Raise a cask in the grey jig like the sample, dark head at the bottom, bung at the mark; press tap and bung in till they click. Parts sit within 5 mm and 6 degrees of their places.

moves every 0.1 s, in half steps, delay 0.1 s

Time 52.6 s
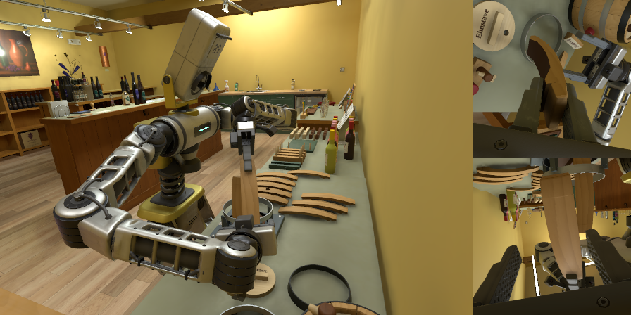C519 R504588379518534592402502518070e429561356 L502567420494580441490440420021e548547508

R455518436472520566500 L432492569559562488500
R445532425467528579500 L432502573555572482500
R439542418461536581500 L439506572541578480500
R438546415458542580497 L449506570524576484500
R438546415457550577500 L471506564512560492500
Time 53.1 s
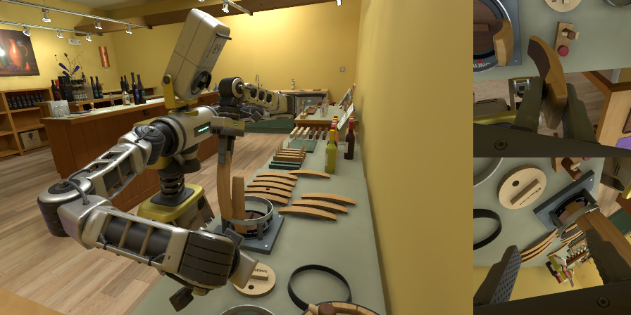C519 R490596360507568573427454550067e424556356 L487568437485597481435476428021e543537497

R439548413454554572500 L494504556505540498500
R437552413451558564500 L505500535500520500500
R439552413447562558500 L505500515
R439554413445564553500
R441556414445564544500
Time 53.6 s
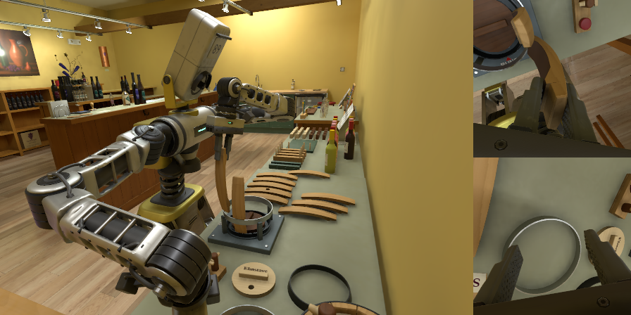C519 R473610336489593536498464593067e419553356 L487568445483597486423478441021e545539500

R449552424449558533500
R458546441457546525500
R473536461471530516500
R485526479484518508500
R493514491
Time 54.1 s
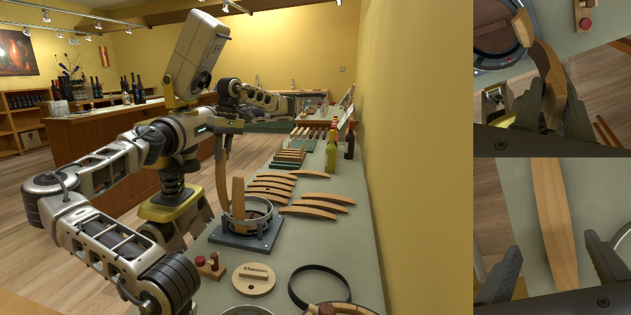C519 R464621322478597510538499593067e417553357 L487568445483597486423478440021e545539500

hold
R500500500
R502500501
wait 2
R502510505 L505500504
R503522512 L510504508502500501500
R501542518 L512518512
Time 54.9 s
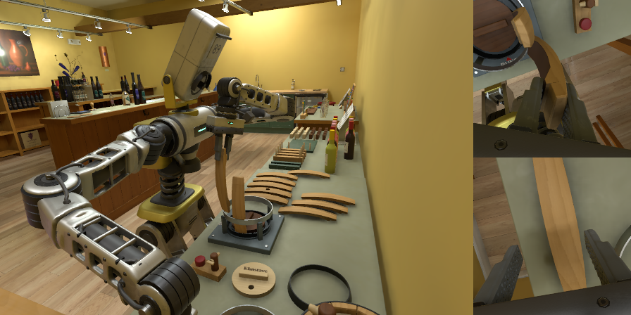C519 R464624323478597509538500592067e418553357 L488569446482598486423478440021e545540501

R497556516 L514534513
R493558512 L511546509
R491550507 L509552504
R492536503 L506552500
R495522502 L507548499
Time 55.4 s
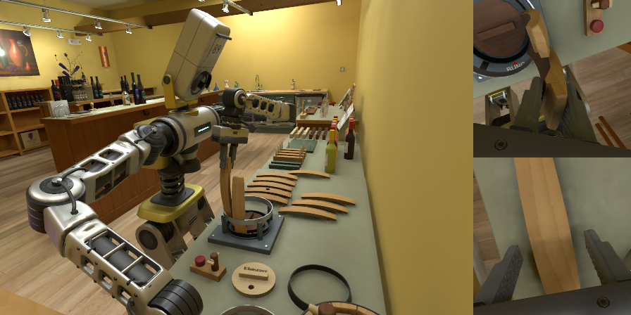C519 R462637326478597510538500592067e418556357 L490579448482598487423478440021e548548505

R497510501 L507542499
R498502499500500500460 L506538500
R500500500500500500460 L504530500
R500500500500500500460 L503524499
R500500500500500500490 L502516501
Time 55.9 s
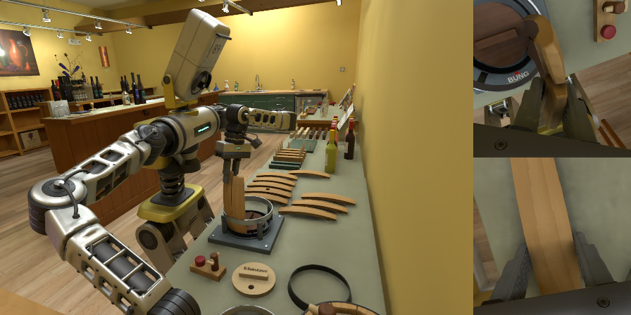C519 R462639326478597510538500592044e418556357 L492590448482598487423478440021e548554507

R500500500500500500490 L502510501
R500500500500500500490
R500496500 L500502500500500500515
R500484500
R500468500
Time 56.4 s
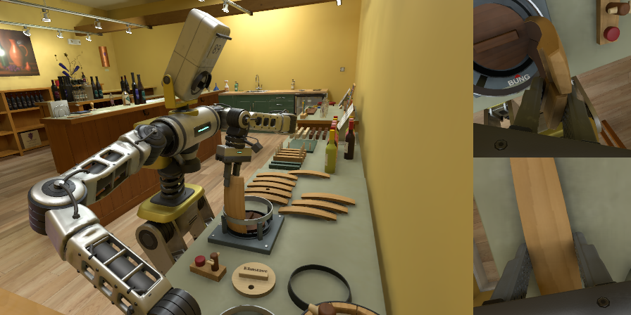C519 R462637326478597510538500593044e418556357 L492592448482598487423478440036e548555508

R501450503
R507438509500498500500
R520430526505490498500
R534428547515478495500 L500496500
R549426569526460489500 L504484502
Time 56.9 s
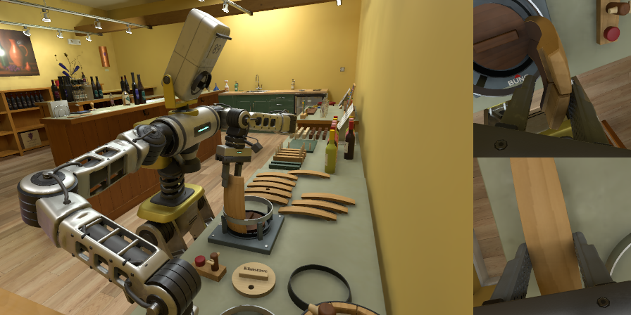C519 R465623330478597511533497594044e415552357 L492592448482598487423478440036e548554508

R558428583537444483500 L507468505
R562434589542434477500e525502493 L510442507499498502500
R565440593545430471500e532504492 L514424502497494501500
R564446594544428467500e532506492 L517424485492482499500
R563450594544428462500 L519434465487466499514
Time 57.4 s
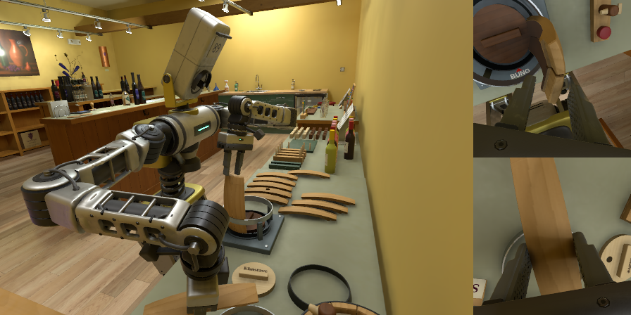C519 R483603356486592538467460585044e421553356 L495576447483597483427476436036e549546509

R561450591545430456500 L526442439478446501500
R561454591543432451500 L532448418469430506500
R561458593540434445500 L536452409464424513500
R560462595540436441500 L537458407463426517500
R555468591537444442500 L532470418464440518500
